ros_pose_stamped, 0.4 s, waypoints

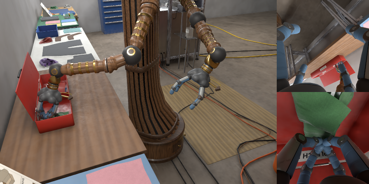R -295 -923 895, -21 -40 -89, 6 -92 40, 5, tips 0 -14 175, 10 1 173, 0 11 174, -6 -2 171. L 406 -547 990, -44 -39 -81, 69 -72 -2, 160, tips 0 89 179, 90 0 179, 0 -90 179, -90 0 179. Base. Camera 643 -1505 1599, -41 76 -51, 89 46 -3
right_pose: {position: {x: -0.2954, y: -0.9234, z: 0.8953}, orientation: {x: 0.972, y: 0.007, z: -0.112, w: 0.205}}
right_gripper: {position: 0.0053}
right_thumb: {thumb_x: 0.0000, thumb_y: -0.0144, thumb_z: 0.1750}
right_index: {index_x: 0.0102, index_y: 0.0008, index_z: 0.1734}
right_middle: {middle_x: -0.0003, middle_y: 0.0105, middle_z: 0.1736}
right_ring: {ring_x: -0.0060, ring_y: -0.0020, ring_z: 0.1710}
left_pose: {position: {x: 0.4064, y: -0.5470, z: 0.9900}, orientation: {x: 0.880, y: 0.360, z: -0.291, w: 0.105}}
left_gripper: {position: 0.1597}
left_thumb: {thumb_x: 0.0000, thumb_y: 0.0894, thumb_z: 0.1785}
left_index: {index_x: 0.0896, index_y: 0.0001, index_z: 0.1789}
left_middle: {middle_x: 0.0000, middle_y: -0.0899, middle_z: 0.1787}
left_ring: {ring_x: -0.0901, ring_y: 0.0000, ring_z: 0.1791}
base: {forward: 0.0000, left: 0.0000, turn_left: 0.000}

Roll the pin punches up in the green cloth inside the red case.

right_pose: {position: {x: -0.2932, y: -0.9281, z: 0.8927}, orientation: {x: 0.971, y: 0.009, z: -0.123, w: 0.205}}
right_gripper: {position: 0.0000}
right_thumb: {thumb_x: 0.0000, thumb_y: -0.0004, thumb_z: 0.1661}
right_index: {index_x: -0.0098, index_y: -0.0002, index_z: 0.1594}
right_middle: {middle_x: -0.0003, middle_y: -0.0095, middle_z: 0.1602}
right_ring: {ring_x: 0.0089, ring_y: -0.0001, ring_z: 0.1607}
left_pose: {position: {x: 0.4066, y: -0.5468, z: 0.9902}, orientation: {x: 0.880, y: 0.360, z: -0.291, w: 0.106}}
left_gripper: {position: 0.1595}
left_thumb: {thumb_x: 0.0000, thumb_y: 0.0896, thumb_z: 0.1785}
left_index: {index_x: 0.0902, index_y: 0.0001, index_z: 0.1784}
left_middle: {middle_x: 0.0000, middle_y: -0.0894, middle_z: 0.1785}
left_ring: {ring_x: -0.0902, ring_y: 0.0000, ring_z: 0.1785}
base: {forward: -0.0001, left: 0.0000, turn_left: 0.000}
